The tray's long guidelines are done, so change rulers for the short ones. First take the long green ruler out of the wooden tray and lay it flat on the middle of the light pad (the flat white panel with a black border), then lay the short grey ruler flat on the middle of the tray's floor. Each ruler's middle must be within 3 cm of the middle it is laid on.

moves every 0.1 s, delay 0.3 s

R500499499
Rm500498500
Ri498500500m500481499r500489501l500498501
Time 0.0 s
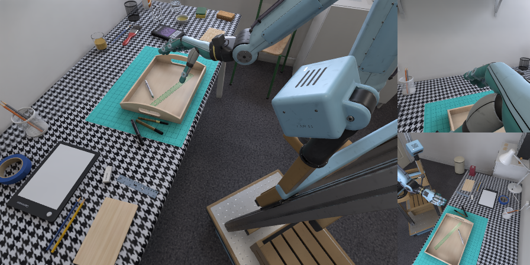C554 R480609394428566479445462574096t515488623i521606624m504606625r487607622l472604602e595519360

R501499499i496500500m500456485r500458494l502476507
Ri495500500m502446462r502437467l506446496
Rm502460457r503451448l507440468
Ri498500500m502484470l505463455
Rl501490466
Rm500499494l500500486
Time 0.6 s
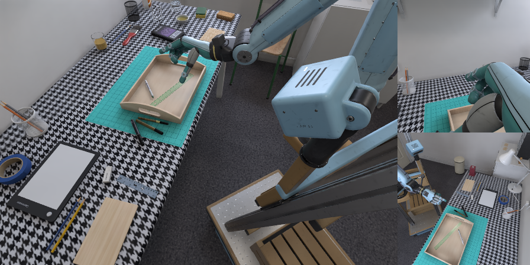C554 R480608394428566479445462574072t515488623i516604624m506545585r490540580l478541585e595519359

Ri499500500m500500496r500501495l500501494
R499502503502501500500t500503501i500496501m500500497
R497505507506502500500t500507502i500493502r500500497
R494511515511504499500t500510501i500491501
R491517522516506498500t500511500i500490500
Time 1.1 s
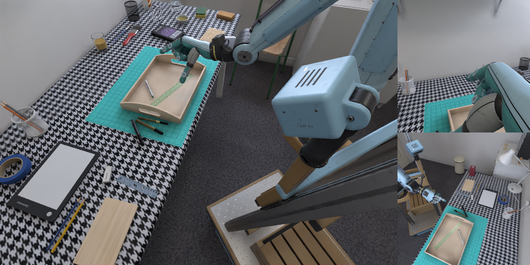C554 R480609394428566480445462574071t515488623i515604624m506544575r490541567l479539560e595519360

R489524530519507497500t500509499i500490496
R488529536522508496500t500509494i500490491
R488535541523508495500t500510488i500491487
R489540545523508494500t501511484i501491486
R489545548521507491500t500509487i501492491
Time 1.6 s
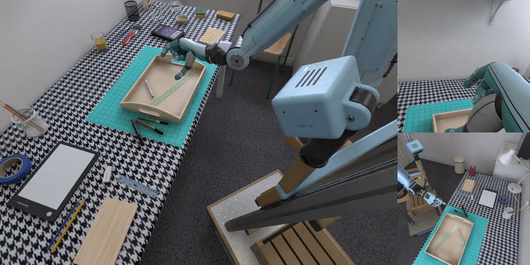C554 R476617405429571501449448568043t516507621i515584619m506544575r490540566l479539560e583521364

R491550548518506489500t500505493i501496496
R492553548514505486500t500503498i500497500
R493556545510503483500t500501500i500497500
R494556542505502481500t500504500i501494499m500500498r500500498l500500498
R495556537500501478500t500501500i500499500m500500499r499500500l501500500
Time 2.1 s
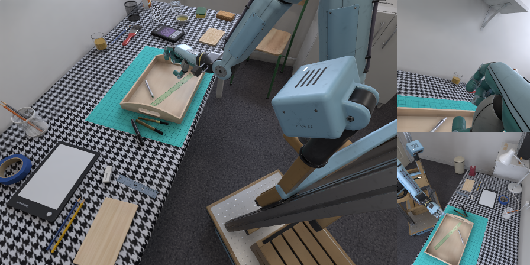C554 R473635424440577524446439558027t516518606i516575608m506544575r490540566l479539560e561529373

R497553532496500477500i500502500m500500501r500500501e471522516
R497549526493500477500m500500501r500500501l500500501
R497544520491499477500
R498538516490500478500
R498531512490499481500t500501500
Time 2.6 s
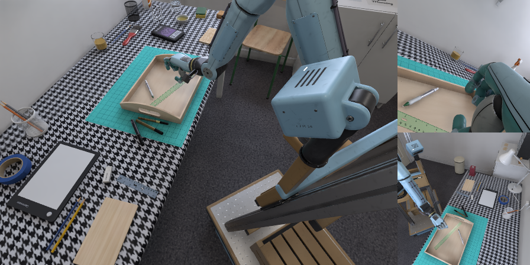C554 R472655437462589524433456559025t516519607i517574607m506544574r490540566l479539560e547538381

R499523508492500485500
R500514504495500490500
R501507502497500494500
hold
R501500500
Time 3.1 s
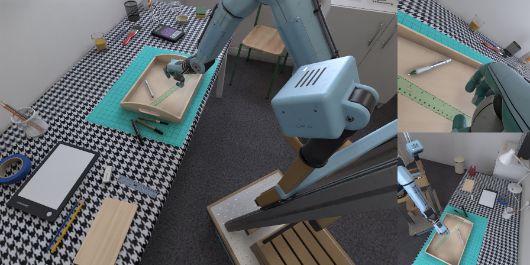C554 R472668441484598512425480563025t516520607i517574607m506544574r490540566l478539560e542543386

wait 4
R500498499
hold
hold
hold
R498505499499500499500
R496512500497500496500
R491521501494499493500
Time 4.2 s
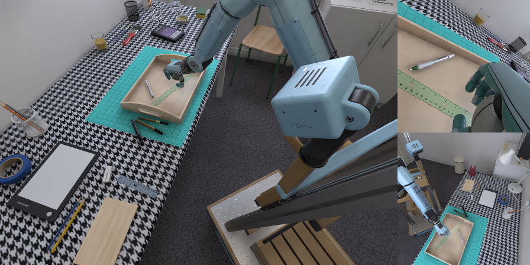C554 R472669441487599511424483563025t516520607i517574607m506544574r490540566l478539560e542544386

R488525502492499490500
R488527502493499491500
R491526501494500492500
R495521500
R498515500
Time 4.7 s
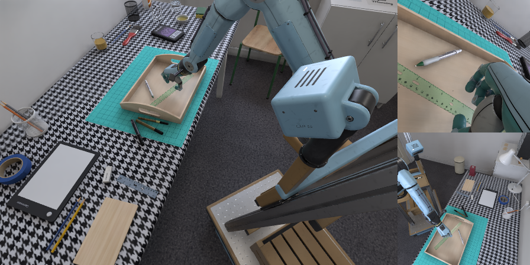C554 R468677442496600503422495563025t516520607i517574607m506544574r490540566l478539560e537549390

R500512499
R500509500
R501506499
hold
R501503499
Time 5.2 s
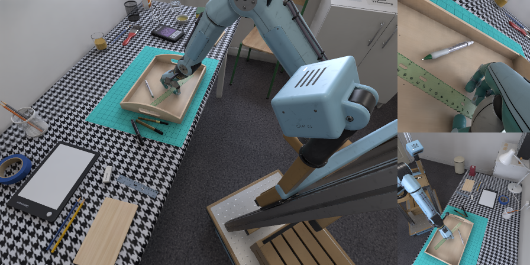C554 R467683442499600501423499563024t516520607i517574607m506544574r490540566l478539560e533553392

hold
Rt501500500
hold
Rt501500501i499501502
R501502499
R501501499i500499501
R501501499t501504500i501496500
Ri501495500
hold
Rt500504501i500496501
Ri500496501
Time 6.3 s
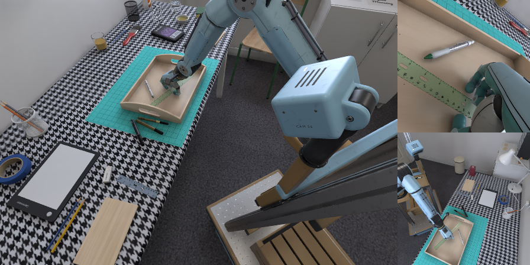C554 R467683442499600501423499563020t517522606i517569607m506544574r490540566l478539560e533554392

Rt500503500i500496500
Rt501503500i501495500
Rt501503500i501495500
Rt500501500i500499500r500500499
Rt500503498i500497498m500500497r500500497l501501498
hold
Rt501504499i501495499m500500497r500500497l501500497
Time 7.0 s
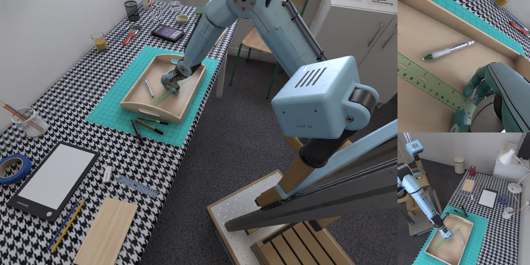C554 R467683442499600501423499563014t517525607i518565608m506544574r490540566l478539560e533554392

Rm500500497r500500497l500500497
hold
Rm500500497r500500497l500500498
Rt500504498i500495498m500500497l500501498
hold
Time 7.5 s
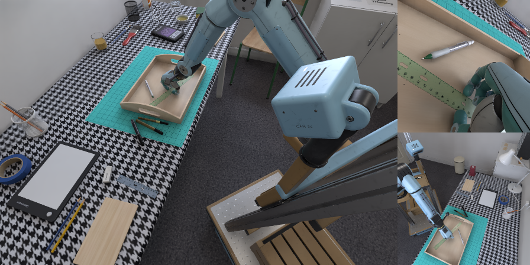C554 R467683442499600501423499563014t517526607i518566608m506544569r490540561l479540555e533554392

Rm500500497r500501498l500501498
R501501499
R501497499
R501493499m500501499r500502499
R501490499
R501486500
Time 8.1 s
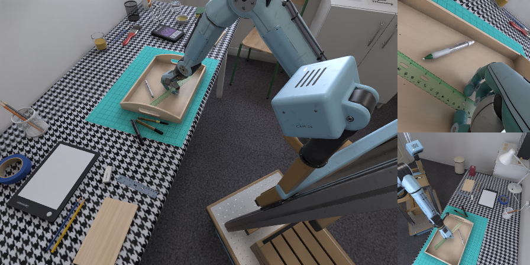C554 R467683442499600501422499563014t517526607i517566608m506544565r490541558l478541553e533553392

R501486500
R501486500
R501489499
R501493499
hold
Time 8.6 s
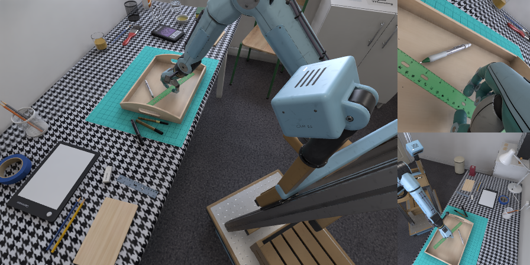C554 R467679442499600501423499563014t517526607i517566608m506545564r490542557l478541552e535551391

hold
hold
R500487499
R500474499501500501500
R499456496504500505500
R497444492507499509500
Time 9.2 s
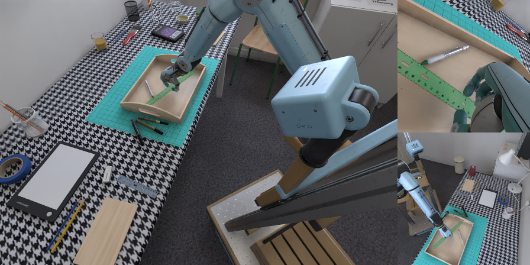C554 R467677442499600501423499563014t517526607i517566608m506545564r490542557l478541552e536550390

R491443483511499514500
R485449475514498518500t499503499i501494498
R479460466515497520500
R475469461516496521500
R473477459516495521500
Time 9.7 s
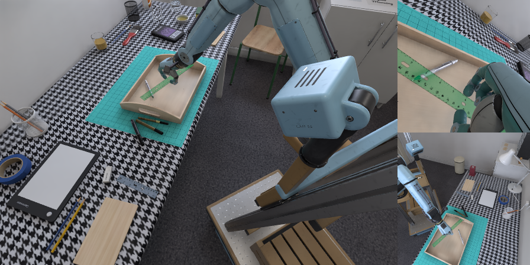C554 R465661439490599508423487562014t517526607i517566608m506545564r490542557l478541552e543541380

R471482457516493522500
R471487457515492522500
R469490456514491521500
R465493452512490520500
R460494447510489517500
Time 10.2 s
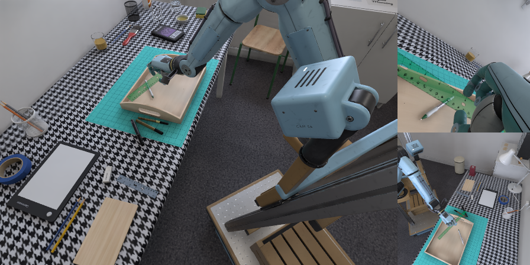C554 R453649424460587528428451549014t517526607i517565608m506545564r490542557l478541552e540540367

R456496443506487513500e476519480
R453496440504486508500
R451497439502486505500
R451498439501486504500
R451498440501487503500
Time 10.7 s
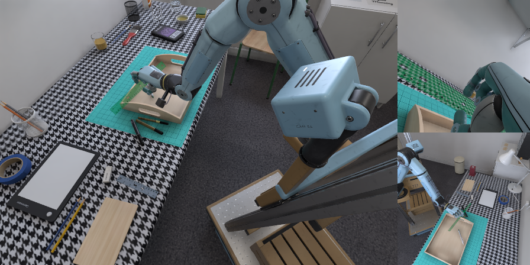C554 R436646405439573530434432532014t517526607i517565608m506545564r490542557l478541552e531547360

R451499439500487502500
R451499440500487501500
R450500439500488500500
R450501439500491499500e483521478
R450503439499494496500e483523474
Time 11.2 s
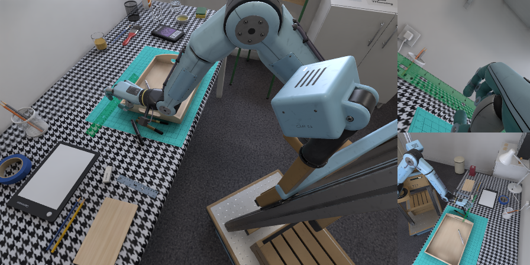C554 R419646384432571521432429521014t517526607i517565608m506545564r490542557l478541552e525553354

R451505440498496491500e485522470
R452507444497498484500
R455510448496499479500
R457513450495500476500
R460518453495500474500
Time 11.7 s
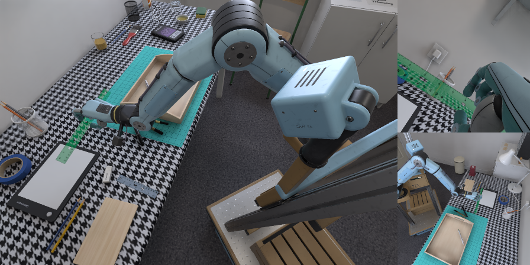C554 R399648361435575513427433514014t517526607i517565608m506545564r490542557l478541552e519561345

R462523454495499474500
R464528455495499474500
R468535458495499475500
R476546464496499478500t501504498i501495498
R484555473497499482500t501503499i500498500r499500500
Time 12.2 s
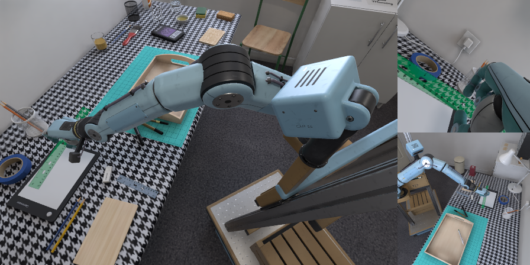C554 R381658343465594507408465518013t517527607i518564608m506545564r490542557l478541552e512580326

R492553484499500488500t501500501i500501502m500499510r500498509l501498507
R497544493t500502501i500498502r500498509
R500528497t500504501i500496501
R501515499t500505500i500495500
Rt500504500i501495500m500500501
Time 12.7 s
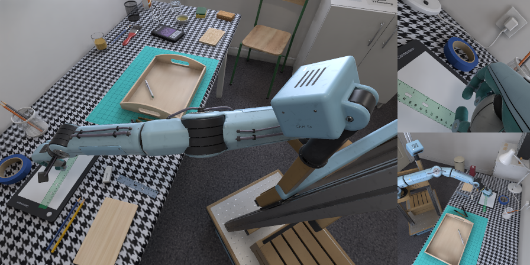C554 R375676333487599503403487519006t518531606i518560608m506543572r490540564l479539558e503609324

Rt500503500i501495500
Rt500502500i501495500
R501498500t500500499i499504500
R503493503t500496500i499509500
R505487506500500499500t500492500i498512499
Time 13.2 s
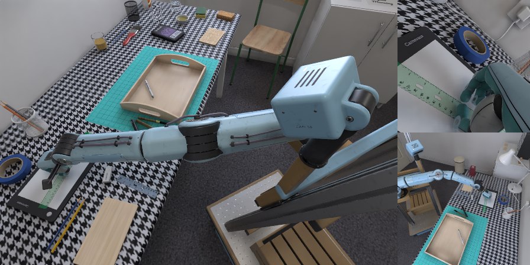C554 R375680333488599503403488519000t518537607i519552608m506543574r490540566l479539559e502612325

R508485512499500495500t499491499i498512499
R510488518498501491500t499490501i498511500
R511493521498501490500t499491500i499510500
R510496519498501491500t499493500
R508498513
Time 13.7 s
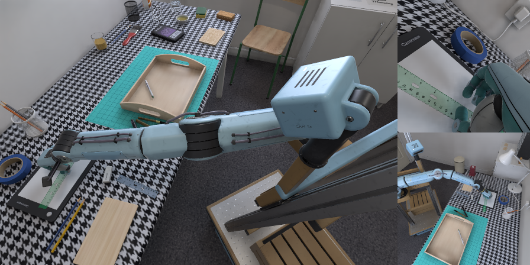C554 R377677336492600502402491519014t517527606i517568608m506544574r490540566l479539559e502609326

Rt500498500
R503498503
hold
hold
hold
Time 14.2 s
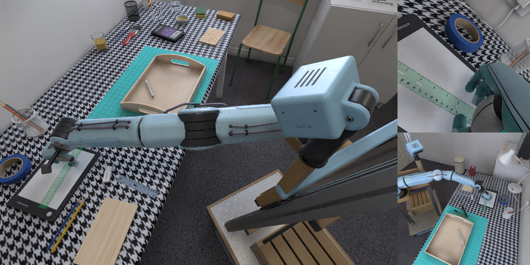C554 R379677341499600500402499520024t516520606i517574607m506544574r490540566l479539559e501608330

hold
hold
hold
R502498500
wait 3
R501504499
R501510499
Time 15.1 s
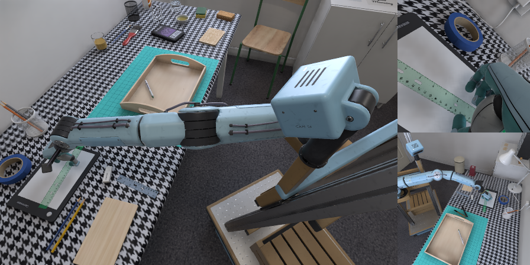C554 R380677341500600500402500520025t517520606i517574607m506544574r490540566l479539559e501607330

R501513499
R501512499
R501510499
R501508500
R501506500
hold
